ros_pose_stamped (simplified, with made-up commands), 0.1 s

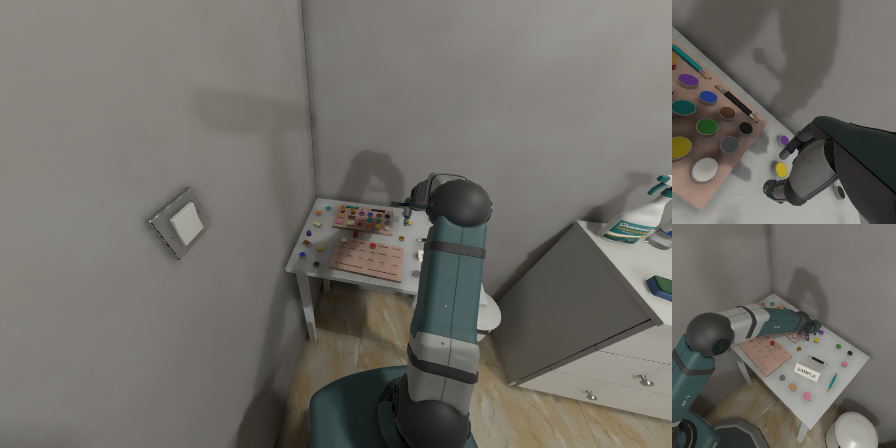R 686 -246 47, -1 1 -100, 92 -39 -1, 22, tips 15 21 124, 15 73 125, 6 44 74. Base. Camera 22 160 687, 72 -11 -68, -15 -99 0
pose: {position: {x: 0.6859, y: -0.2463, z: 0.0473}, orientation: {x: -0.834, y: -0.552, z: 0.001, w: 0.004}}
gripper: {position: 0.0216}
thumb: {thumb_x: 0.0154, thumb_y: 0.0215, thumb_z: 0.1243}
index: {index_x: 0.0154, index_y: 0.0726, index_z: 0.1252}
middle: {middle_x: 0.0058, middle_y: 0.0435, middle_z: 0.0739}
base: {forward: 0.0000, left: 0.0000, turn_left: 0.000}

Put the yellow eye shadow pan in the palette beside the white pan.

pose: {position: {x: 0.6894, y: -0.2715, z: 0.0430}, orientation: {x: -0.841, y: -0.542, z: 0.000, w: -0.003}}
gripper: {position: 0.0217}
thumb: {thumb_x: 0.0148, thumb_y: 0.0210, thumb_z: 0.1243}
index: {index_x: 0.0152, index_y: 0.0724, index_z: 0.1251}
middle: {middle_x: 0.0057, middle_y: 0.0436, middle_z: 0.0735}
base: {forward: 0.0001, left: 0.0000, turn_left: 0.000}
